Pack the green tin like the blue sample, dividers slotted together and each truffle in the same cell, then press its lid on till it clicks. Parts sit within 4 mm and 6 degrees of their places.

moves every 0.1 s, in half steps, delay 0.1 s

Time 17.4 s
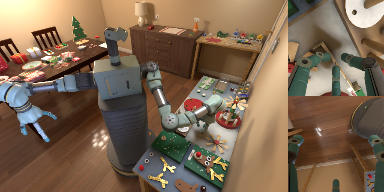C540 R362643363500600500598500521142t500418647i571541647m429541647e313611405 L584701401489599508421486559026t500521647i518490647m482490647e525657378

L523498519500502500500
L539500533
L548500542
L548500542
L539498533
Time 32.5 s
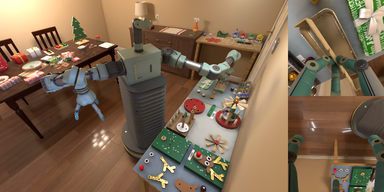C540 R418643388500600500591500542142t500418647i571541647m429541647e361611419 L669695523497600506420494559000t500509647i506495646m494495646e616643477

L493518494
L495510495499500504500
L496510499495500505500
L499518502492500506500
L499528504493500504500
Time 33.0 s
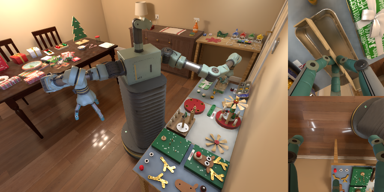C540 R418643388500600500591500542142t500418647i571541647m429541647e361611419 L668699522494599508420490559000t500509647i506495646m494495646e615647477

L499536504
L499536502
L499530502
L499522502
hold
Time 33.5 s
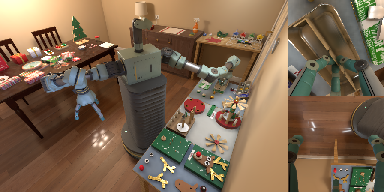C540 R418643388500600500591500542142t500418647i571541647m429541647e361611419 L669706522492600505420491560000t500509647i506495646m494495646e615651480

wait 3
Lt500496498i495503497m504503497
Lt500501500i499500500m501500500
Lt500502500i501499500m499499500
Lt500502500i503499500m498499500
Lt500503500i504498500m497498500
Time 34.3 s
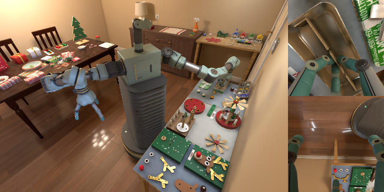C540 R418643388500600500591500542142t500418647i571541647m429541647e361611419 L669707522492600505420491560004t500511647i507494647m493494647e615652481

Lt500507500i507497500m493497500
Lt500507499i508497500m492497500
hold
hold
Lt500501500
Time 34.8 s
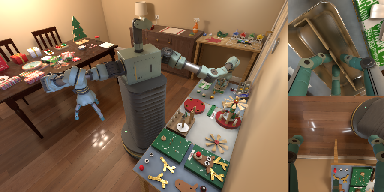C540 R418643388500600500591500542142t500418647i571541647m429541647e361611419 L669707522492600505420491560020t500519646i515491647m485491646e615652481

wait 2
L498480501
L498462501
L498448499
L500450500
L499464502
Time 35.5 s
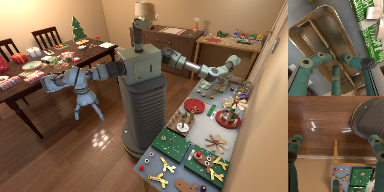C540 R418643388500600500591500542142t500418647i571541647m429541647e361611419 L668703522492600505420491560022t500519646i516491647m484491646e615649480

hold
hold
hold
hold
L498478499t500502500i502499500m498499500
L499458498500502500500
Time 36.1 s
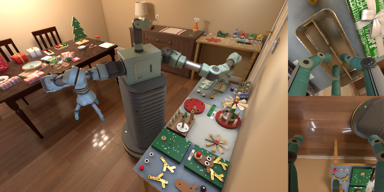C540 R418643388500600500591500542142t500418647i571541647m429541647e361611419 L669699522492600505420491560022t500519646i516491647m484491646e616646479

L494438484498520499500
L490434468498544499500
L485452448498568499500
L481474437499584498500e468458427
L479494430499594498500
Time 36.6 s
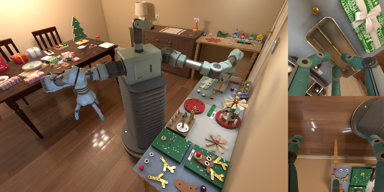C540 R418643388500600500591500542142t500418647i571541647m429541647e361611419 L668689518494600506433492574026t500521646i518490647m482490646e615637473

L480502428496598499500
L480506428496598499500
L480506428496598499500
L480506428496598499500
L480504428498598501500
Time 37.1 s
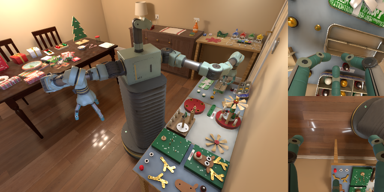C540 R418643388500600500591500542142t500418647i571541647m429541647e361611419 L664689503499600506493494600026t500521646i518490647m482490646e607631459

L480504428498598501500
L480506428498598501500
L482506429498598501500
L481506431497598503500
L482506429497598503500
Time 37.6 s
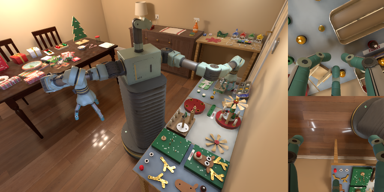C540 R418643388500600500591500542142t500418647i571541647m429541647e361611419 L660691488502600504558496581026t500521646i518490647m482490646e599626450

L482506429497598503500
L482506429497598503500
L482506429497598503500
L483504433497594503500
L483504438499588502500e479474484
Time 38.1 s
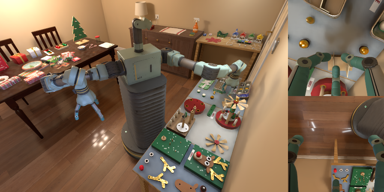C540 R418643388500600500591500542142t500418647i571541647m429541647e361611419 L656692473501600501597499526026t500521646i518490647m482490646e593621444

L486502451499570502500
L489502462499550502500
L495500480499528502500
L498500493500514500500
hold
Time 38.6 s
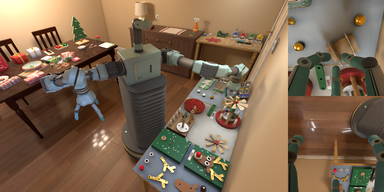C540 R418643388500600500591500542142t500418647i571541647m429541647e361611419 L654693463500600500598500479026t500521646i518490647m482490646e590616442

L499498502
hold
hold
L492512498
L487528494
L485546494500498500500
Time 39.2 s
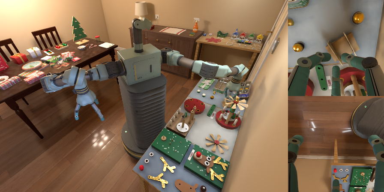C540 R418643388500600500591500542142t500418647i571541647m429541647e361611419 L653694462500600500597500477026t500521646i518490647m482490646e589616441

L489552495
L494548498
L496540501
L498524501
hold
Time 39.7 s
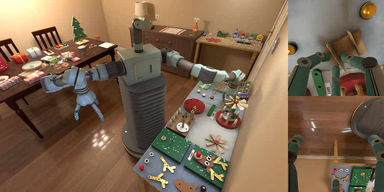C540 R418643388500600500591500542142t500418647i571541647m429541647e361611419 L651704461500600500597500477026t500521646i518490647m482490646e588623440

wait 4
L501498502
L503498503
hold
hold
hold
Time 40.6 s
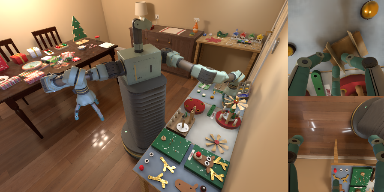C540 R418643388500600500591500542142t500418647i571541647m429541647e361611419 L652705461500600500597500477026t500521646i518490647m482490646e588625440

hold
Lt500495500i496502500m504502500
hold
Lt500495500i495503500m504502500
Lt500495500i495503500m504502500
Lt500495500i495503500m504502500
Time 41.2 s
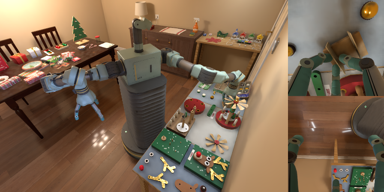C540 R418643388500600500591500542142t500418647i571541647m429541647e361611419 L652705461500600500597500477016t500516646i514492647m486492646e588625440

Lt500495500i495503500m504503500
Lt500495500i495503500m504503500
Lt500495500i495503500m504503500
Lt500501500i499501500m505503500
Lt500501499m505503499
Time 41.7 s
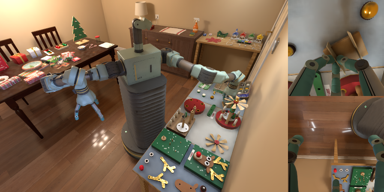C540 R418643388500600500591500542142t500418647i571541647m429541647e361611419 L652705461500600500597500477005t500510647i508495648m490494647e588625440

Lt500498499i498502499
Lt500493498i493504497m505503497
Lt500490496i489506494m508505494
Lt500490495i488507493m509506493
Lm509506494
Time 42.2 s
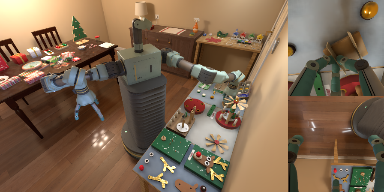C540 R418643388500600500591500542142t500418647i571541647m429541647e361611419 L652705461500600500597500477001t500509647i506495647m494495646e588625440

Li490507494
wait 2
L499482504
L501464504
L502436515500496500500
L508422531500490500500
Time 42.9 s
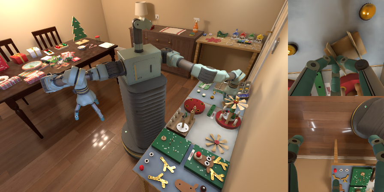C540 R418643388500600500591500542142t500418647i571541647m429541647e361611419 L652702462500600500597500478000t500509647i506495647m494495646e588623440

L518436565500478500500
L530460597500466500500
L537486619499458502500
L540496629499454502500
L540500631500452500500
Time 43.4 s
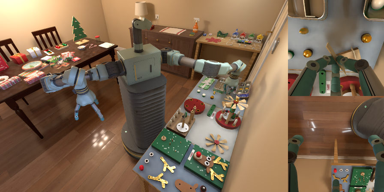C540 R418643388500600500591500542142t500418647i571541647m429541647e361611419 L656692477500600500600500497000t500509647i506495647m494495646e594616445

L540500631500452500500
L538498630501452498500
L538498630500454500500
L538498630500454500500
L538500630500454500500
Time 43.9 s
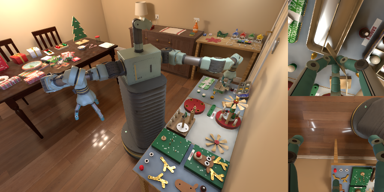C540 R418643388500600500591500542142t500418647i571541647m429541647e361611419 L664693503500600500596500530000t500509647i506495647m494495646e608619460

L538500624501456498500
L532498612501460498500
L524498587501468498500
L517498562500478500500
L509498536500488500500
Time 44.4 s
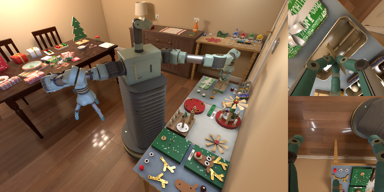C540 R419643388500600500591500542142t500418647i571541647m429541647e361611419 L671693526500600500583500555000t500509647i506495647m494495646e619623479

L504496518
hold
hold
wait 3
L498498499
hold
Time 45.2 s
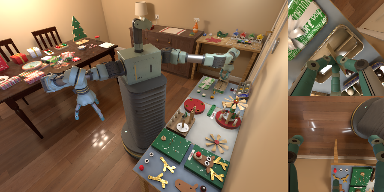C540 R418643388500600500591500542142t500418647i571541647m429541647e361611419 L672693529500600500581500558000t500509647i506495647m494495646e621623483

hold
L496506499501500496500
L497516497504500493500
L497522497504498493500
L498522499503494497500
L499516502501484498500
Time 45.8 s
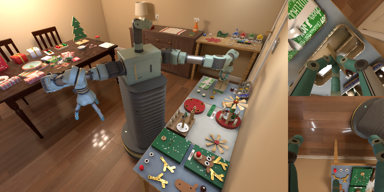C540 R418643388500600500591500542142t500418647i571541647m429541647e361611419 L672696528503600502581497558000t500509647i506495647m494495646e620625481

L499510502500476500500
L499506502500466500500
L500502500500462500500
L500502500500462500500
L500502500500470500500
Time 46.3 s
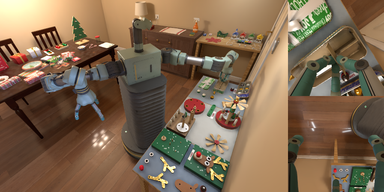C540 R418643388500600500591500542142t500418647i571541647m429541647e361611419 L672698528502600503568497573000t500509647i506495647m494495646e620629480

L498506499498480499500i490508493m508505495
L498510501
L498516501
L499516502i490507494m509506495
L499512502
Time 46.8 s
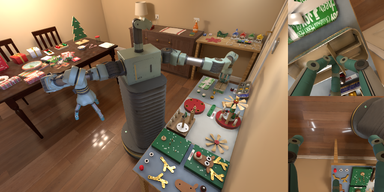C540 R418643388500600500591500542142t500418647i571541647m429541647e361611419 L672700528502600502559497580000t500509647i506496647m494495646e619632481

hold
hold
L498498501
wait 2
Lt500496498i495504497m505503497
Lt500500501i499500500m501500500
Lt500502500i501499500m499499500
Lt500503500i502499500m497499500
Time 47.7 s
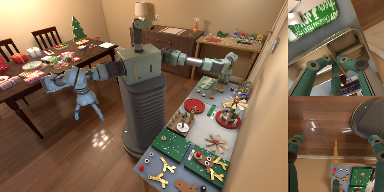C540 R418643388500600500591500542142t500418647i571541647m429541647e361611419 L672702528502600502559497580002t500510647i506495648m493495647e619633481

Lt500504499i503499499m496499499
Lt500507500i508496500m494497500
Lt500507500i507497500m494497500
Lt500503500i505498500
Lt500501500
